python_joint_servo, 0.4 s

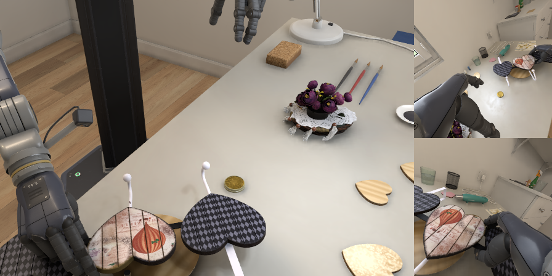R joints 11 50 -44 45 36 -27 16, 743 -77 52, 29 33 -90, 95 4 32, 41, tips 15 26 123, 22 92 127, 7 72 124, -10 43 56, -22 42 51. L joints 69 59 -65 131 47 -92 56, 437 217 253, 17 -24 -96, -97 -21 -12, 96, tips 15 13 123, 24 -106 124, 6 -107 125, -10 -40 66, -21 -40 59. Torso joints 539. Camera 1170 -1 585, -77 19 -61, 23 97 1
right.servo_j([0.198, 0.868, -0.760, 0.777, 0.632, -0.480, 0.276])
right.gripper.move(0.041)
right.move_thumb(0.015, 0.026, 0.123)
right.move_index(0.022, 0.092, 0.127)
right.move_middle(0.007, 0.072, 0.124)
right.move_ring(-0.010, 0.043, 0.056)
right.move_little(-0.022, 0.042, 0.051)
left.servo_j([1.202, 1.022, -1.130, 2.289, 0.826, -1.599, 0.982])
left.gripper.move(0.096)
left.move_thumb(0.015, 0.013, 0.123)
left.move_index(0.024, -0.106, 0.124)
left.move_middle(0.006, -0.107, 0.125)
left.move_ring(-0.010, -0.040, 0.066)
left.move_little(-0.021, -0.040, 0.059)
torso.move(0.539)

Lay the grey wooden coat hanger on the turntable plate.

right.servo_j([0.178, 0.857, -0.761, 0.706, 0.684, -0.408, 0.219])
right.gripper.move(0.026)
right.move_thumb(0.017, 0.045, 0.118)
right.move_index(0.026, 0.087, 0.128)
right.move_middle(0.005, 0.060, 0.121)
right.move_ring(-0.011, 0.043, 0.056)
right.move_little(-0.021, 0.042, 0.051)
left.servo_j([1.203, 1.022, -1.130, 2.290, 0.826, -1.599, 0.982])
left.move_index(0.024, -0.105, 0.125)
left.move_ring(-0.010, -0.040, 0.065)
left.move_little(-0.022, -0.040, 0.058)
